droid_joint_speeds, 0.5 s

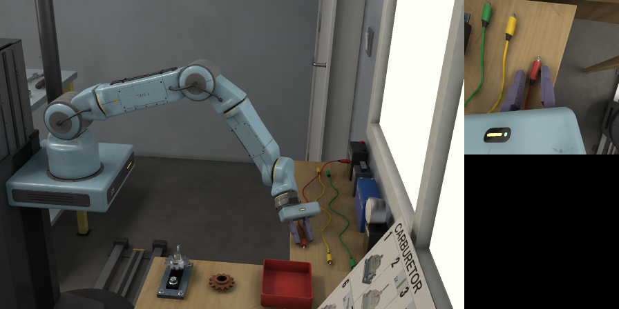R joints 4 66 -5 78 111 -43 141, 729 -203 16, 33 -69 -65, -91 -42 -2, 27. Torso joints 532. Base. Camera 663 -1410 799, -8 91 -42, 99 10 2

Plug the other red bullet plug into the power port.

[0.00, 0.00, 0.00, 0.00, 0.00, 0.00, 0.00, 1.00, 0.000, 0.000, 0.000, 0.000]
